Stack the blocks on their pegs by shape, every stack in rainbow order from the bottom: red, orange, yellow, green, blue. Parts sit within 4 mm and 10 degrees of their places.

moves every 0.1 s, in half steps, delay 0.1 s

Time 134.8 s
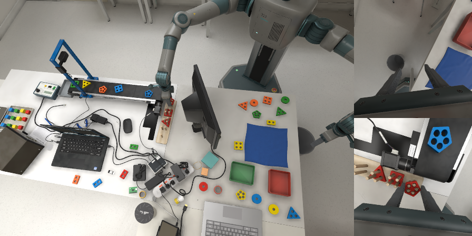C565 R463804420503600500503500600052e488713498 L672789338500600500408500461080e741722390

R502512504
R502512504
R500512504
R501512502
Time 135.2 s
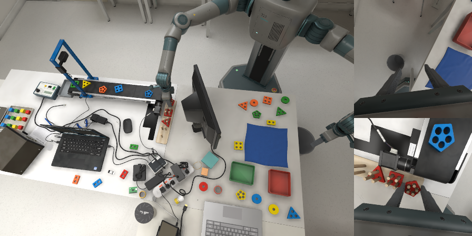C565 R463806420503600500503500600052e488715498 L672789338500600500408500461080e741722390

R501512502
R501512502
R499512503
R499512503
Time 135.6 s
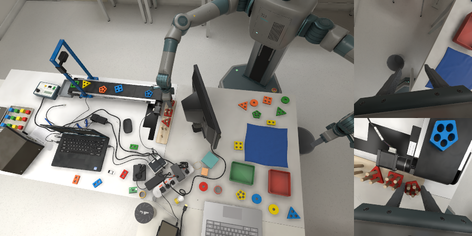C565 R463809420503600500503500600052e488716497 L672789338500600500408500461080e741722390

R499512503
R501512502
R501512502500500500510
R502506504500500500506
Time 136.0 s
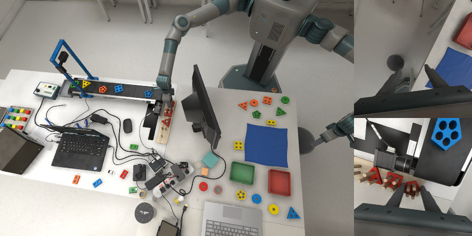C565 R463811420503600500503500600052e488718497 L672789338500600500408500461080e741722390

R500502504
hold
hold
hold
R501480502
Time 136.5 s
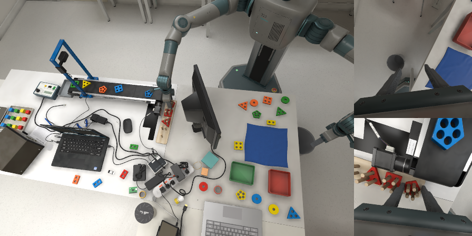C565 R463812420503600500503500600058e488718497 L672789338500600500408500461080e741722390

R501460502
R501438502e504464498
R501430506
R502430521
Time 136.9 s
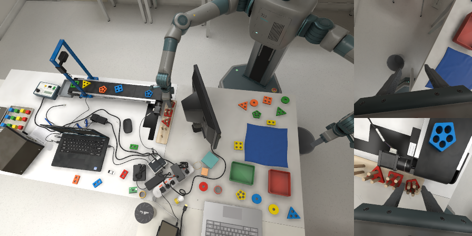C565 R463806420503600500503500600058e488715498 L672789338500600500408500461080e741722390

R504438540500498500500
R512440570500496500500
R524438591500492500525
R540438605499490498500
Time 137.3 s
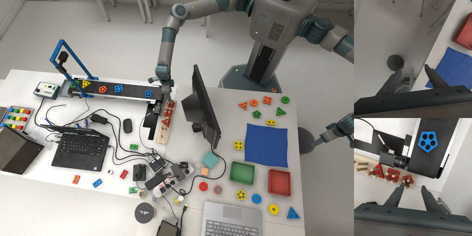C565 R464795428502600500502500600061e486706505 L672789338500600500408500461080e741722390

R556444606499488498500e478448609
R573456604502486499500e486452603
R586468598502484499500e491462591
R599478589502484499500e495470580
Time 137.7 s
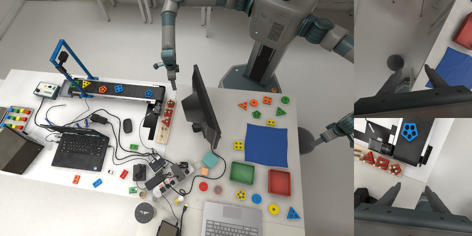C565 R474786445502600499494501600083e481696526 L672789338500600500408500461080e741722390

R607488583502484499500e493492568
R617492570502484499500e492506553
R623494556502482499500
R628496535502484499500
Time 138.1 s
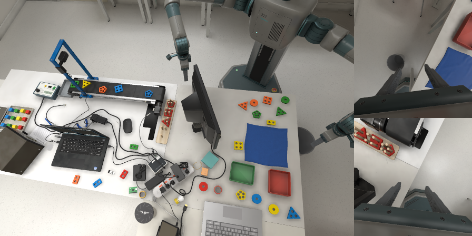C565 R492783459501600499485501599083e479692540 L672789338500600500408500461080e740722390

R631498518502484499500
R634502497501486497500e513480440
R633504482501486497500
R631506467501488497500
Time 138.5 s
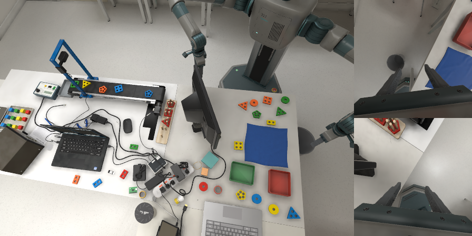C565 R515783462501600500475501597083e480691537 L672789338500600500408500461080e740722390

R629506459502490499500e531482385
R626506452500492500500e540482378
R624506448500494500500e548486374
R623508447499494498500e555490375
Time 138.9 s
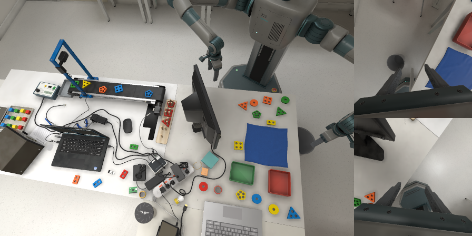C565 R537784454500600501470500595083e486687518 L672789338500600500408500461080e740722390

R619510444e564494375
R617512438497496499500
R612514434
R606520426
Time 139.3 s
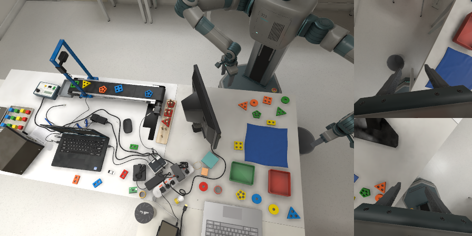C565 R558786444500600501467499595083e497684496 L672789338500600500408500461080e740722390

R596530419499498498500e578528391
R584542412
R574548406
R562552408498500501500
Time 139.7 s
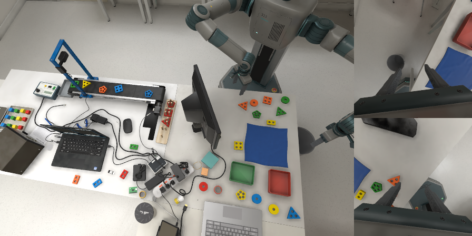C565 R575792429500600501467499594083e511688477 L672789338500600500408500461080e740722390

R551552413
R538546428
R526538443
R515526462
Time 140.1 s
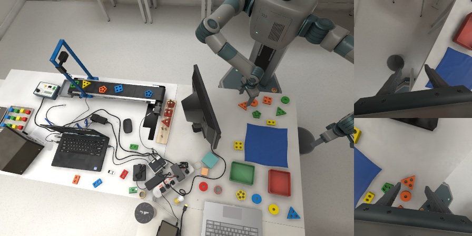C565 R584801414500600501467499594083e523698463 L672789338500600500408500461080e740722390

R506520477
hold
hold
hold
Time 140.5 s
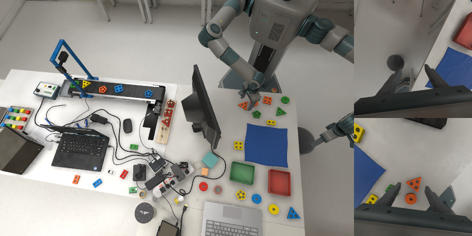C565 R586805410500600501467499594083e527702460 L672789338500600500408500461080e740722390

hold
R498512501499506498500e505508496
R500528500499508498500
R500544500500508500500
R500548500
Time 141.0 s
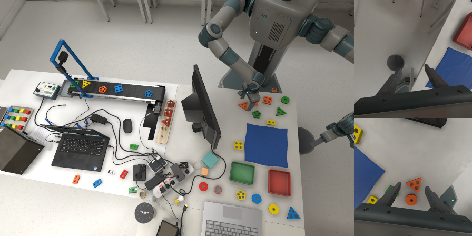C565 R586807410500600500469500595083e527703460 L672789338500600500408500461080e740722390

R498540501498502501500
R498528501
R501514502
hold
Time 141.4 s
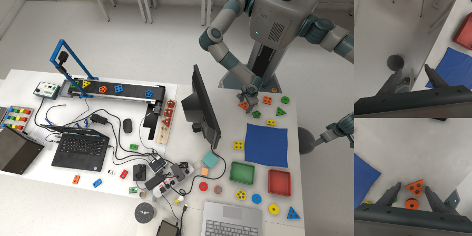C565 R585814410500600500471500596083e528708458 L672789338500600500408500461080e740722390

hold
R499498503500500500460
R499498503500500500460
R499498503500500500460
